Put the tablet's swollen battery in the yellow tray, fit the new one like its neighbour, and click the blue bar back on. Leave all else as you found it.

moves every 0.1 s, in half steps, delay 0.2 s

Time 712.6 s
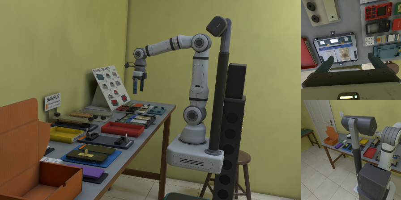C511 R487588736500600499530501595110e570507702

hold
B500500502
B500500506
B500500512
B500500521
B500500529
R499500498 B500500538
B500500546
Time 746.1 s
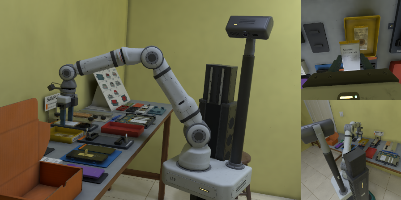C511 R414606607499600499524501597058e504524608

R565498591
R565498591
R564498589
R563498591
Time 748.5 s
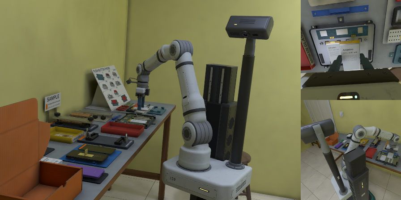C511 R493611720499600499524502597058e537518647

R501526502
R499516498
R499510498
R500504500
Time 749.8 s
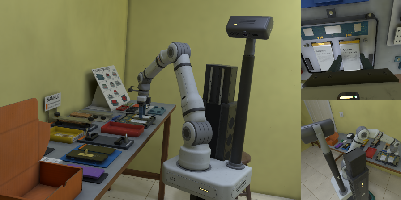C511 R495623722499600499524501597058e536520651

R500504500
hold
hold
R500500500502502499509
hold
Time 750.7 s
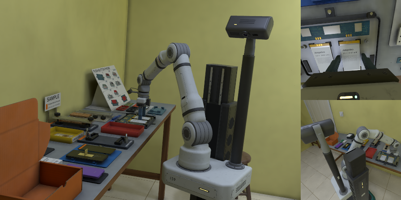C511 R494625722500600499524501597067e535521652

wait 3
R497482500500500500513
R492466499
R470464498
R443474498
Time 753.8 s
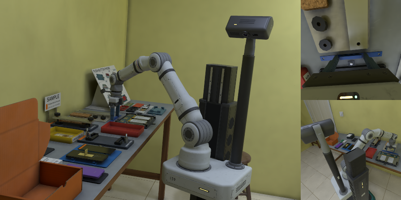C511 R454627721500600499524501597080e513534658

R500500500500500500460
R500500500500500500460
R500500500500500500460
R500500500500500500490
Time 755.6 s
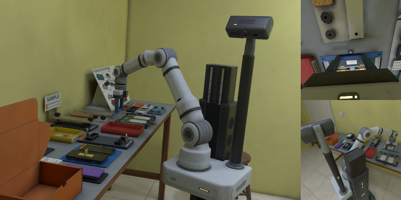C511 R462614719499600499524501597069e521527653

R556508487
R541514491
R522518496
R509518498
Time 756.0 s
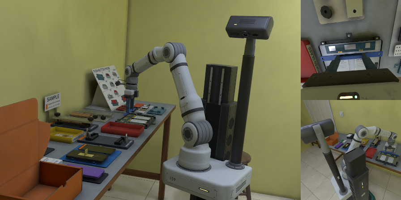C511 R478613715499600499524501597069e530520647

R502514499
R499508498
R499504498
R500502500
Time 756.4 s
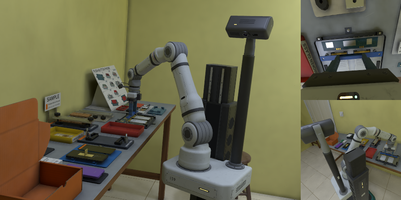C511 R481617714500600499524501597069e531520647

hold
hold
hold
R499506498
R500512497
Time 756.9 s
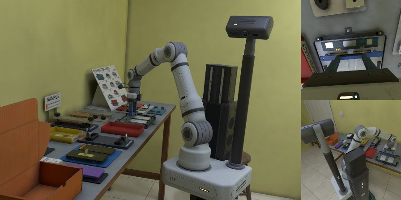C511 R481618714500600499524501597069e531520648

R502516499
R500514500
R500514500
R500514500
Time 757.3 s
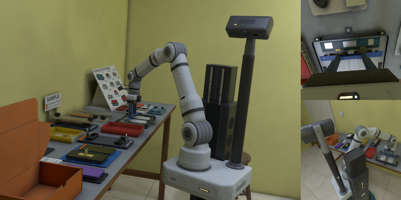C511 R481620714500600499524501597069e531520648

R500508500
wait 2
R500508500
R500514500
R500522500
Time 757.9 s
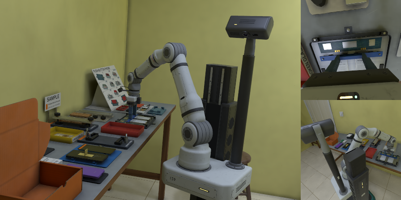C511 R481622714500600499524501597069e530521649

R500528500
R500532500
hold
R500522500
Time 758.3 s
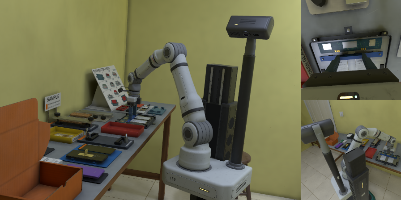C511 R481623714499600500524501597069e530521649

R500510500
R500504500
R500498500
R500496500
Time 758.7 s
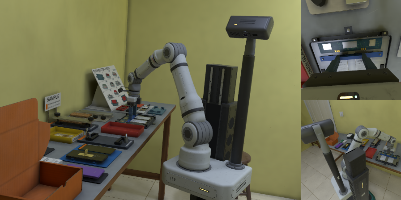C511 R481623714499600499524501597069e530521649

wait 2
R500498500500500500513
R500496500500500500531
R500482500
R500464500
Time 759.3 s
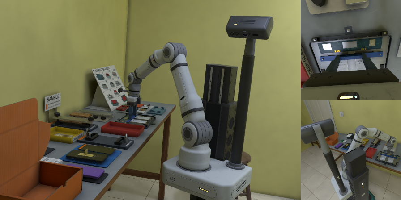C511 R481623714499600499524501597074e530521649

R505440496
R508424491
R512424486
R515434483
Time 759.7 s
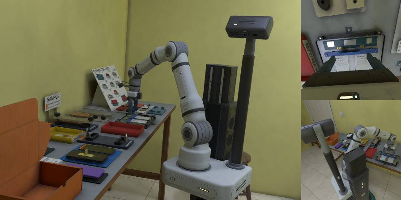C511 R481613714499600499524501597100e532519646

R513452485
R511466489
R507478492
R504486495
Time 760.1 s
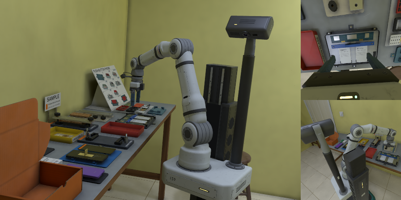C511 R484600710499600499524501597100e537515640

R500494497
R500498500
hold
hold
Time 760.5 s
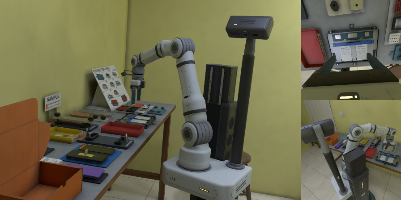C511 R485598709499600499524501597100e538514638

hold
hold
hold
hold
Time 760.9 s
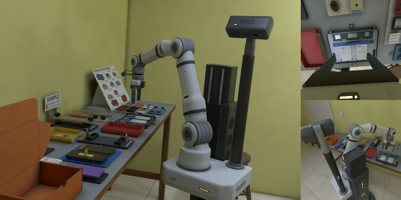C511 R485598710499600499524501597100e538514638

hold
hold
hold
hold
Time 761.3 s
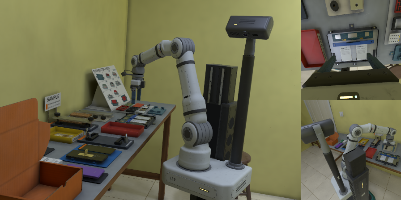C511 R485598710499600499524501597100e538514638

done
